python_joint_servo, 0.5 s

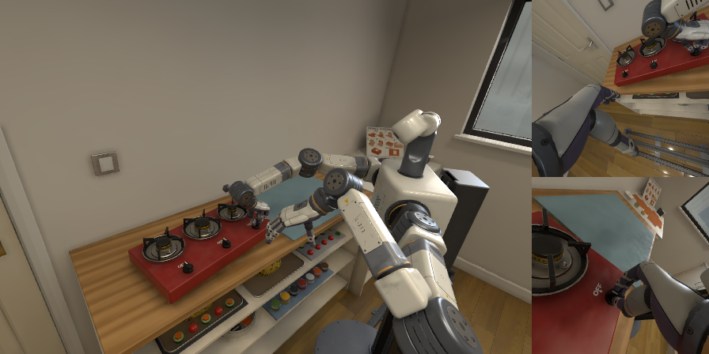R joints 96 -12 -116 41 106 -115 165, 578 -15 100, -2 -4 -100, -45 -89 4, 7, tips 15 35 123, 23 57 125, 7 57 125, -10 43 56, -22 42 51. L joints 103 82 -67 135 87 -92 53, 401 301 291, 0 0 -100, -100 0 0, 96, tips 15 12 123, 21 -106 124, 4 -106 125, -13 -107 122, -28 -104 102. Torso joints 692. Base. Camera 367 896 754, 18 -89 -42, -97 -22 6
right.servo_j([1.673, -0.217, -2.031, 0.722, 1.845, -2.007, 2.884])
right.gripper.move(0.007)
right.move_thumb(0.015, 0.035, 0.123)
right.move_index(0.023, 0.057, 0.125)
right.move_middle(0.007, 0.057, 0.125)
right.move_ring(-0.010, 0.043, 0.056)
right.move_little(-0.022, 0.042, 0.051)
left.servo_j([1.797, 1.428, -1.173, 2.364, 1.517, -1.600, 0.926])
left.gripper.move(0.096)
left.move_thumb(0.015, 0.012, 0.123)
left.move_index(0.021, -0.106, 0.124)
left.move_middle(0.004, -0.106, 0.125)
left.move_ring(-0.013, -0.107, 0.122)
left.move_little(-0.028, -0.104, 0.102)
torso.move(0.692)
base.move(0.000, 0.000, 0.000)

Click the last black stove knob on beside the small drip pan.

right.servo_j([1.678, -0.217, -2.029, 0.720, 1.845, -2.012, 2.883])
right.gripper.move(0.012)
right.move_thumb(0.015, 0.032, 0.124)
right.move_index(0.024, 0.061, 0.125)
right.move_middle(0.007, 0.061, 0.125)
right.move_ring(-0.011, 0.043, 0.056)
right.move_little(-0.021, 0.041, 0.052)
left.servo_j([1.795, 1.430, -1.174, 2.367, 1.515, -1.597, 0.926])
